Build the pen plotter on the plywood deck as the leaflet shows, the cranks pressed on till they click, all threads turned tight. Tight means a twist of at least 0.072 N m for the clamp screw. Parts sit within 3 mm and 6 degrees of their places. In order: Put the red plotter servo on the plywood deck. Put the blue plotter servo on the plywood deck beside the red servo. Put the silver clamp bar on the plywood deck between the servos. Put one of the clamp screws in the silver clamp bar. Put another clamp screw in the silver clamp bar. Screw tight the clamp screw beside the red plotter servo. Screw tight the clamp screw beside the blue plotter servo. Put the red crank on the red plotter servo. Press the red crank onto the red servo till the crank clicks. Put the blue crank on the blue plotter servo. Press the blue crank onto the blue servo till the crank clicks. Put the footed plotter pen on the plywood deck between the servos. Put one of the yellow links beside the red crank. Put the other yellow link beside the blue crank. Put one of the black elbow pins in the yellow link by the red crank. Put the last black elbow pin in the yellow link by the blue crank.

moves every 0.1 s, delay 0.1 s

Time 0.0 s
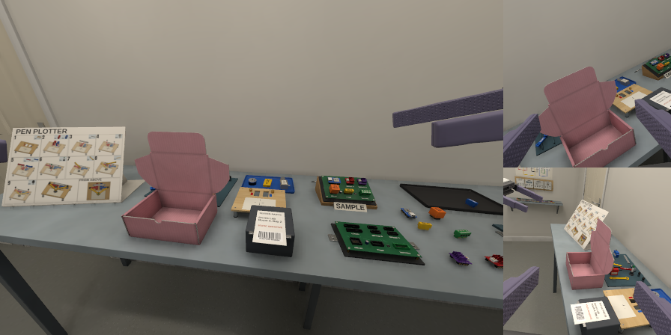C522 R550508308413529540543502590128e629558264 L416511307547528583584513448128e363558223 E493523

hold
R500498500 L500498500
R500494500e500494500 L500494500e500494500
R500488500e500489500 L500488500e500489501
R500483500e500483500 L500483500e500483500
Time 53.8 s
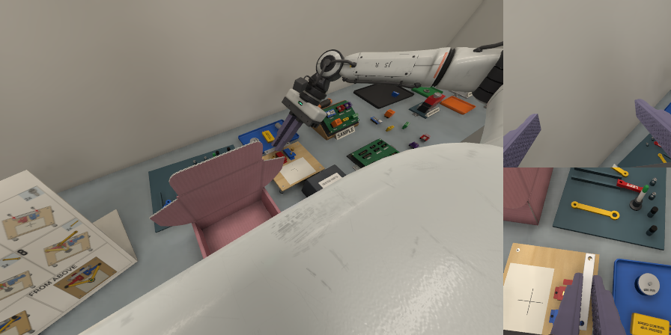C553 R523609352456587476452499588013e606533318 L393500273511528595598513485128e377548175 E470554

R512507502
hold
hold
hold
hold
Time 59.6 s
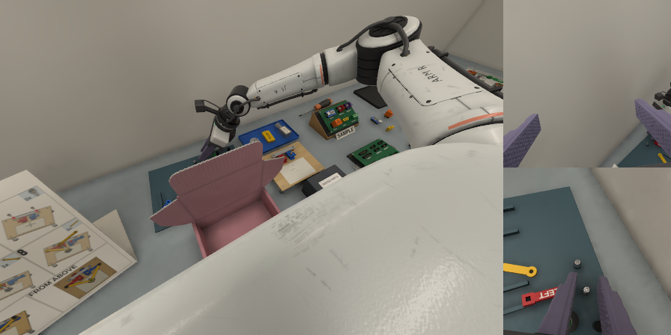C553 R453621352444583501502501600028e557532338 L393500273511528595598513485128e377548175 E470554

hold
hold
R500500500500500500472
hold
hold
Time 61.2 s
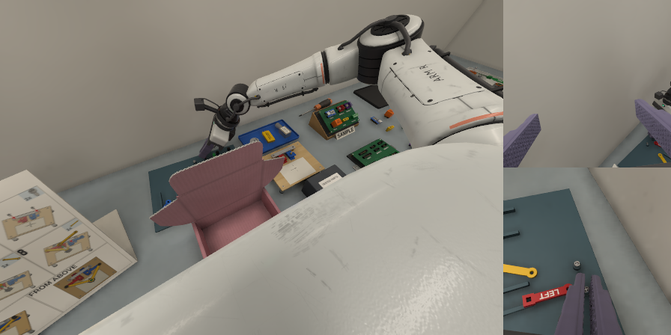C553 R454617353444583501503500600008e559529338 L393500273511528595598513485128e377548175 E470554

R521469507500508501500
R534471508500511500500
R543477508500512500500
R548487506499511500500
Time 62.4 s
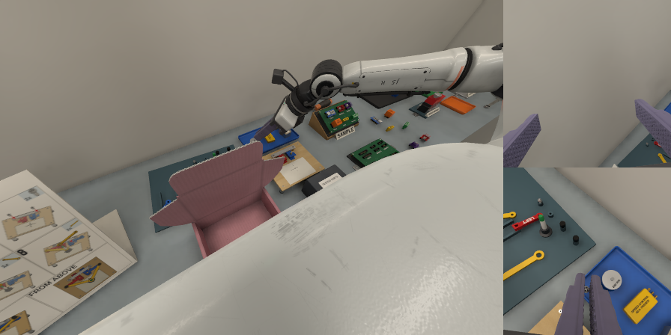C553 R509603359449583523542501591008e613532311 L393500273511528595598513485128e377548175 E470554

R550507502500506500500
R547508501500505500500
R537509501500504499500
R525509501500503499500
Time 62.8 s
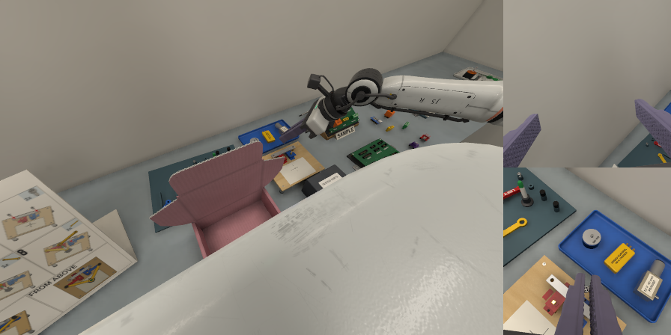C553 R531606359451583528550501587008e623539295 L393500273511528595598513485128e377548175 E470554

R512506501
R504502500500501500500
R500500500
hold
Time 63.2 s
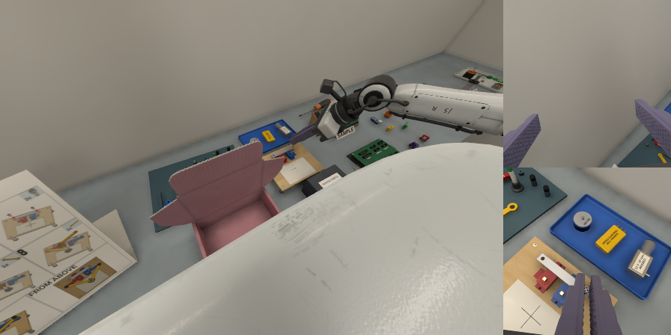C553 R535608359452583529552500586008e624540292 L393500273511528595598513485128e377548175 E470554

hold
hold
R500505500
R500509500
R500509501
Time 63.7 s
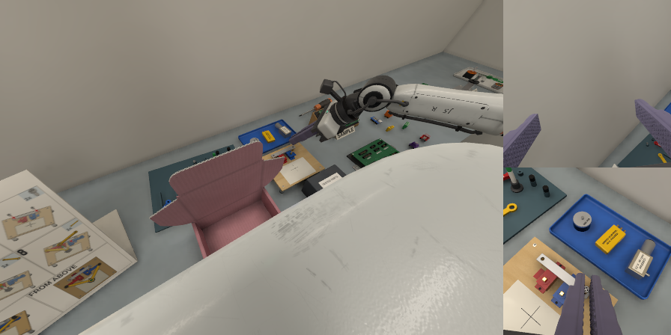C553 R535609359452583529552500586008e624540293 L393500273511528595598513485128e377548175 E470554

R501507501
R501506500
R500506499
R500505499
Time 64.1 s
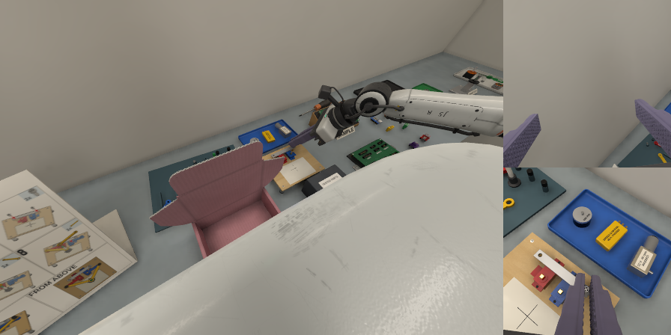C553 R535611360452583529552500586008e624540293 L393500273511528595598513485128e377548175 E470554

hold
hold
R500501499
R500497499
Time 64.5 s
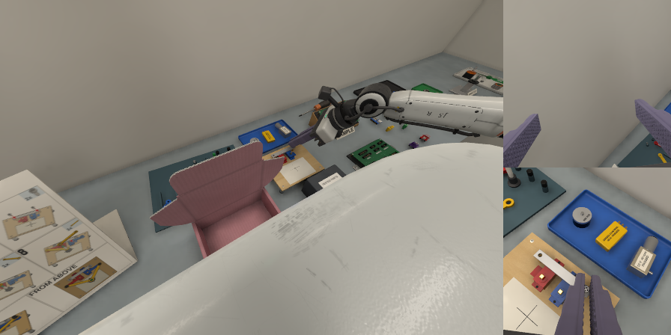C553 R535612360452583529552500586008e624540293 L393500273511528595598513485128e377548175 E470554

R500492500
R500491500
R500494501
hold
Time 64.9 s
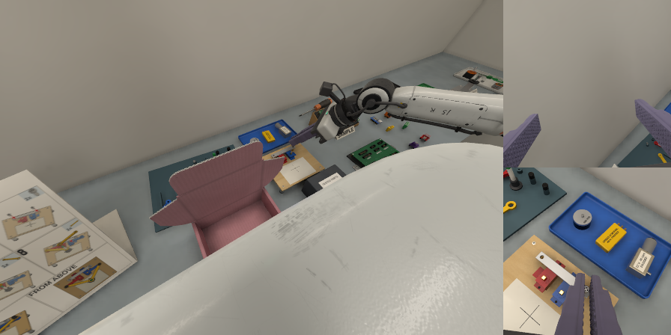C553 R535609360452583529552500586008e624540292 L393500273511528595598513485128e377548175 E470554

R500500500
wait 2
R500503500
R500506500
R500507500
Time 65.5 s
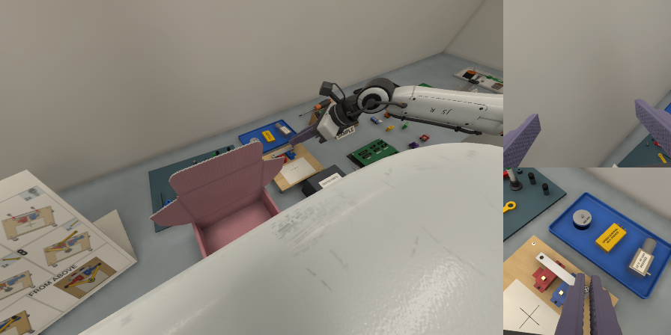C553 R535610360452583529552500586008e624540293 L393500273511528595598513485128e377548175 E470554

R500506500
R500505500
R500505500
R500504500
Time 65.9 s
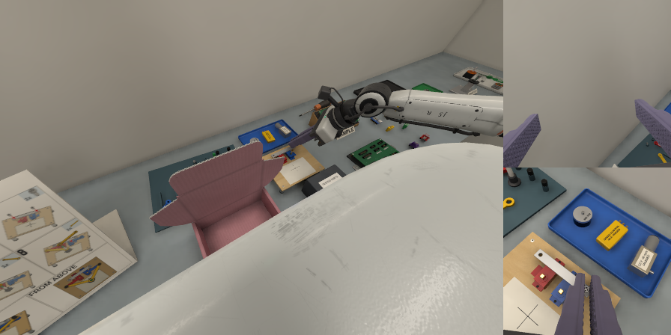C553 R535612360452583529552500586008e623539293 L393500273511528595598513485128e377548175 E470554

hold
hold
R500501500500500500510
hold
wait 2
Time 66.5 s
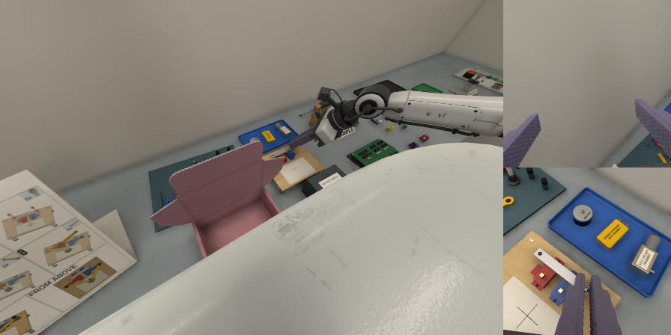C553 R535613359452583529552500586017e624539293 L393500273511528595598513485128e377548175 E470554

hold
hold
R497495499
R491486499
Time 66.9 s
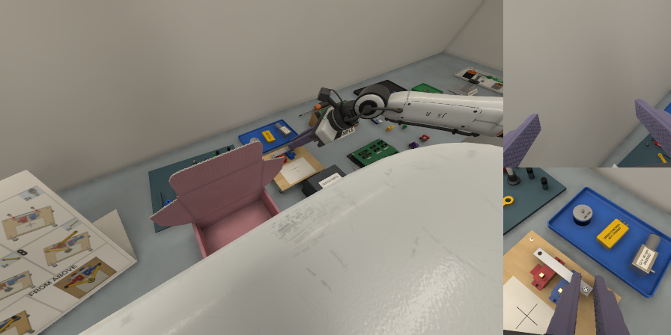C553 R535612359452583529552500586018e623539293 L393500273511528595598513485128e377548175 E470554

R478480497500498501500
R462480495500496500503
R452482494500495500505
R448485493500495500500
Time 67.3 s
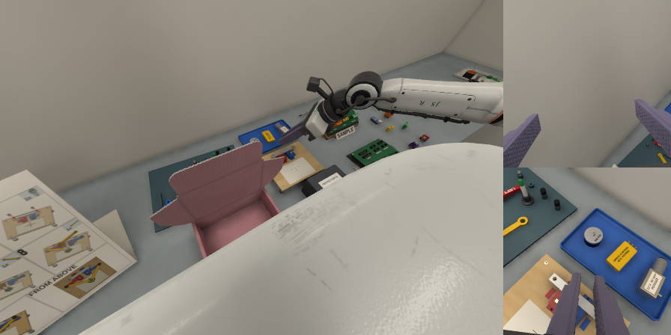C553 R517603357450583526547500588023e618536303 L393500273510528595598513485128e377548175 E470554

R447487492500494500508e467480540
R446489493500494500500
R447492494500494499503
R446497493499494499500
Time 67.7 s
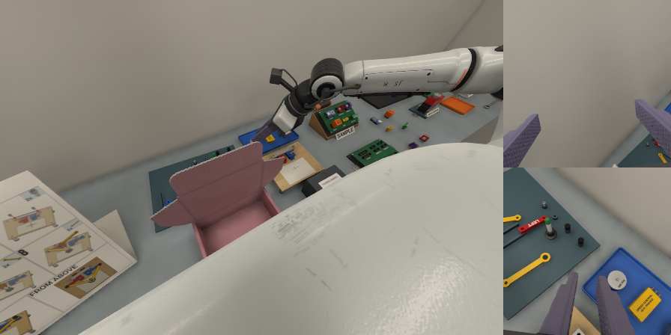C553 R494599354450584521538500592029e602527321 L393501273510528595598513485128e377549175 E470554

R446501494499493499500e451485531
R447506494499492499500e447488527
R447509494500492498500
R448512493500491498500
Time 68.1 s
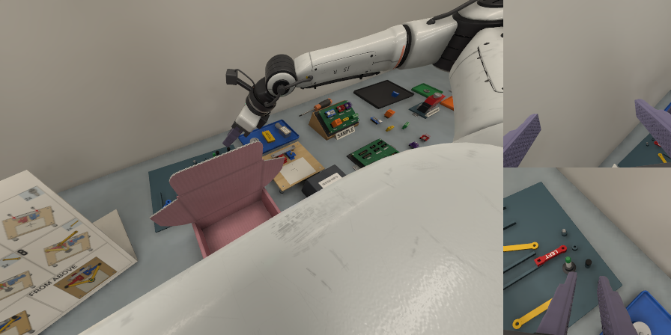C553 R470602351450585514528500596029e578522333 L393500273510528595598513485128e377548175 E470554

R449515492500490499500
R450517493500489499500
R456517494500490499500
R467513496500492500500e466507502
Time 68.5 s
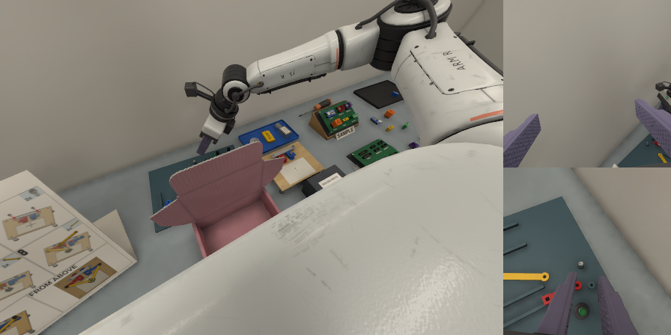C553 R450609348451587506513501599029e556526338 L393500273510529595598513485128e377548175 E470554

R481508498501495500500e479505501
R492503500e493502500
hold
hold
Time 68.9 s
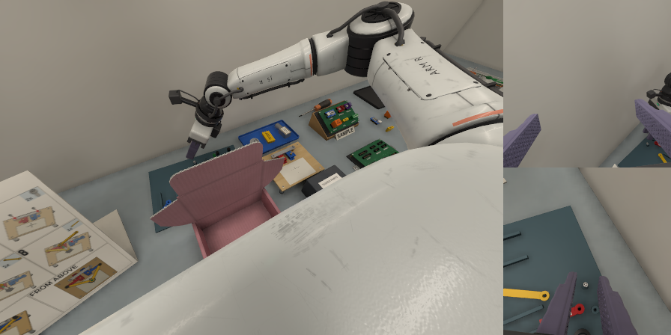C553 R447610348450587505510500600029e551527338 L393500273511528595598513485128e377548175 E470554

hold
hold
R498508500500498500500
R495517500500495500500
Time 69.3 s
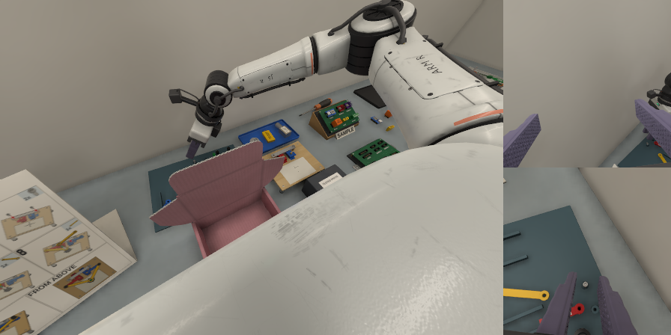C553 R446611348450587505509500600029e550528338 L393500273511528595598513485128e377548175 E470554

R493522500500494500500
R493521501500495500500
R496517500
R499511500
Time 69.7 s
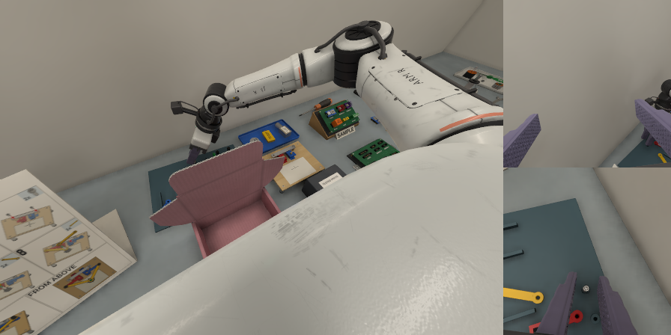C553 R444620348450587501502500600029e547534338 L393500273511528595598513485128e377548175 E470554

R500506500
hold
hold
R500500500500500500471
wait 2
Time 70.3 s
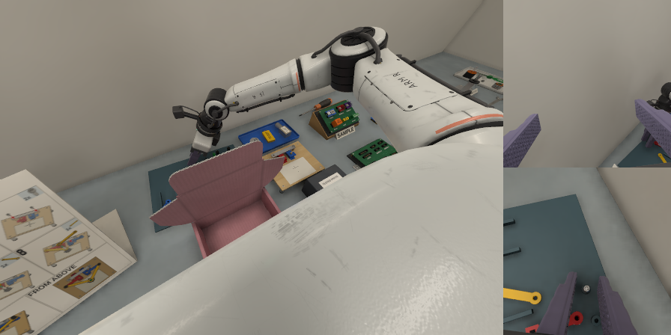C553 R444622348450587501502500600029e546535338 L393500273511528595598513485128e377548175 E470554

hold
hold
hold
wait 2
R500495500
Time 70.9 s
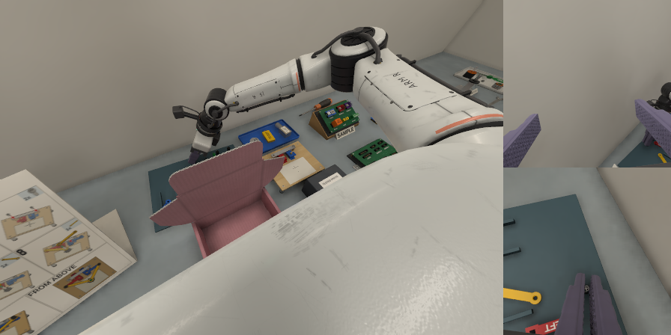C553 R444622348450587501502500600008e546535338 L393500273511528595598513485128e377548175 E470554

R500491500
R500489500
R502489500
R509482500
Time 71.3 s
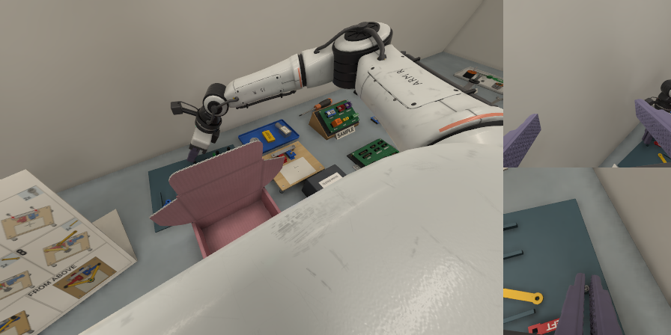C553 R444617348450587501502500600008e548533338 L393500273511528595598513485128e377548175 E470554

R518475500500501500500
R529470500500502500500
R539470500499502500500e541480496
R545475500499502500500
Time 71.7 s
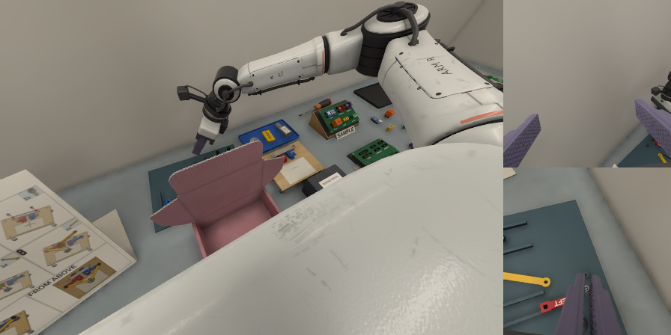C553 R456605348450586503504500600008e561525338 L393500273511528595598513485128e377548175 E470554

R548481500499503500500
R550487501500503499500
R551491501500503499500
R553496501499504499500
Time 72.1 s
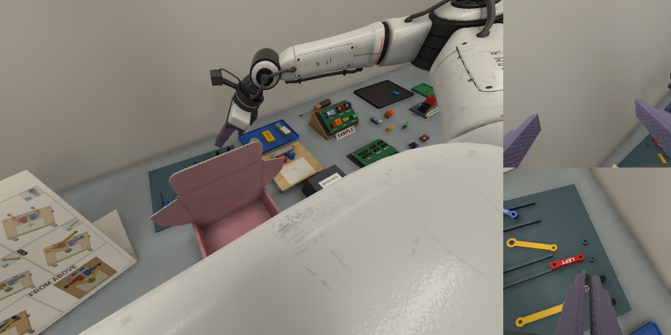C553 R477599348450586505509500600008e583524332 L393500273511528595598513485128e377548175 E470554

R553501501499504500500
R552505501500505500500
R552508501500506499500
R551512500499508499500
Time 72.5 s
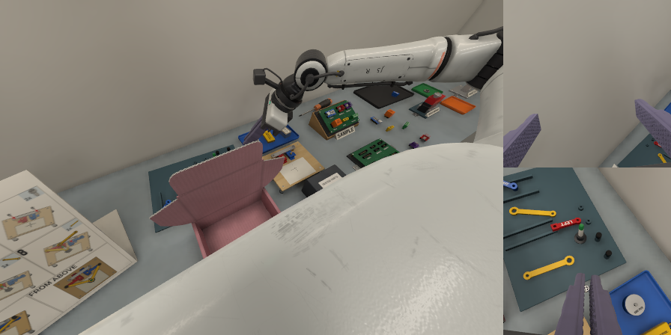C553 R503601349450586509518500598008e604529319 L393500273511528595598513485128e377548175 E470554

R547516500499509499500
R535518500500507499500
R521516500500504499500
R510511500500502499500
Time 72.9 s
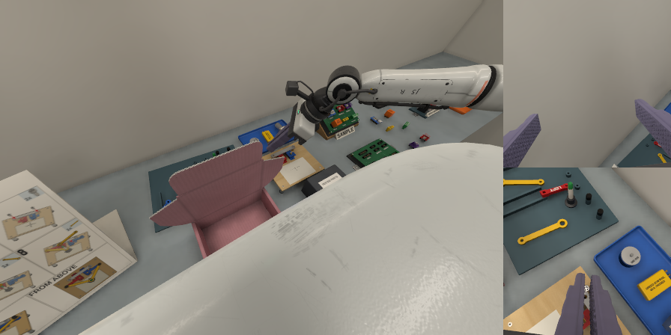C553 R516607349452587513527500596008e615534308 L393500273511528595598513485128e377548175 E470554

R502504500500501500500
R500500500
hold
R500500501
R499504501
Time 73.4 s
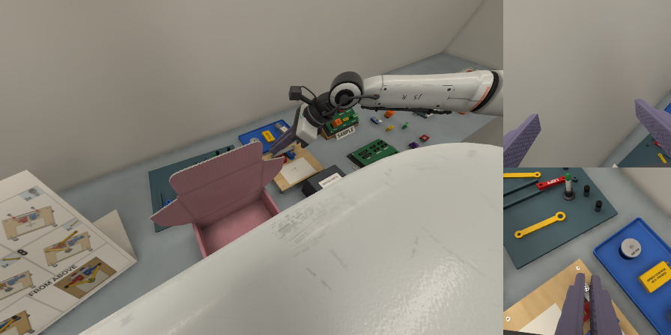C553 R517608349452587514528500596008e615534308 L393500273511528595598513485128e377548175 E470554

R499508500
R500508499
R500506500
R500506500
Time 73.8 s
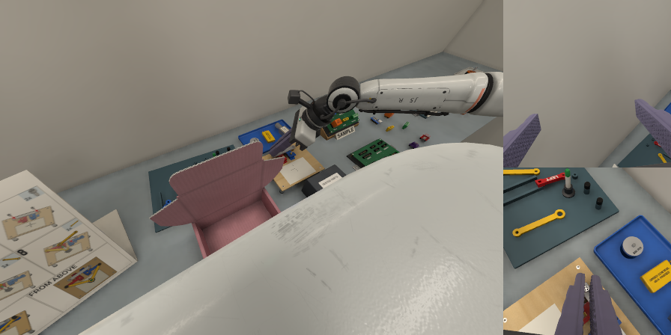C553 R516611349452587514528500596008e615535308 L393500273511528595598513485128e377548175 E470554

R500506500
R500504500
hold
hold
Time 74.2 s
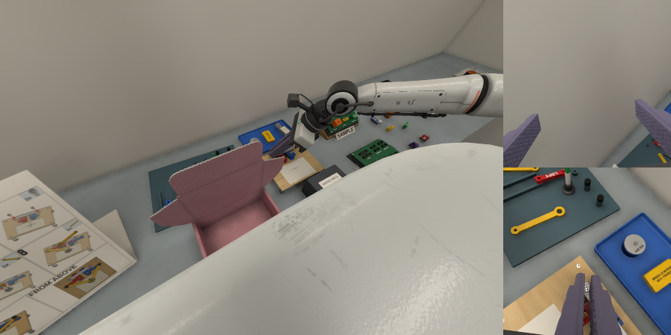C553 R516613349452587514528500596008e614535309 L393500273511528595598513485128e377548175 E470554

R500500500500500500510
hold
hold
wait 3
R500497500500496499500
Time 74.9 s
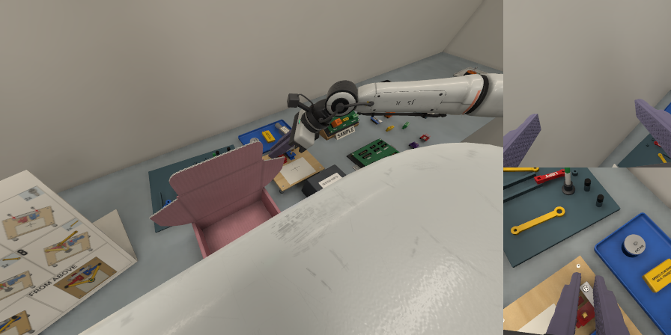C553 R516613349452587514528500596018e614535309 L393500273511528595598513485128e377548175 E470554

R500491499500490497500
R500488497500481496500
R501491496499473494500e487491515
R501494496500468493500e480489520
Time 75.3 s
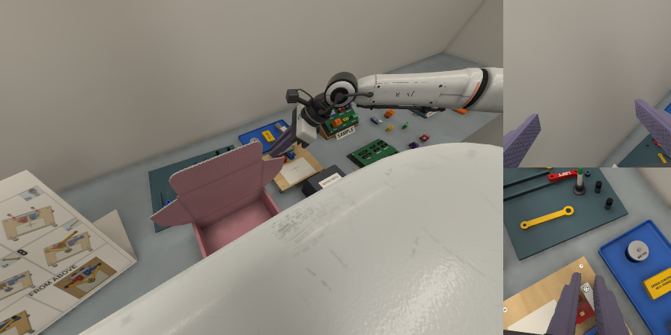C553 R517609348455589501501500600018e611533312 L393501273511528595598513485128e377549175 E470554

R501496497501466492500e478489522
R502498497502466492503e477491521
R502499498503466493500
R502500499504466493504
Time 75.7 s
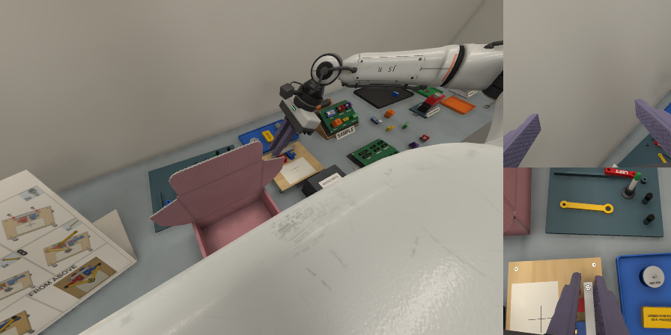C553 R517607346467593485458500591018e602528321 L393500273511528595598513485128e377548175 E470554

R502500499505466494500
R502500500505467495500
R503501501506467495500e479491512
R502502501507466495500
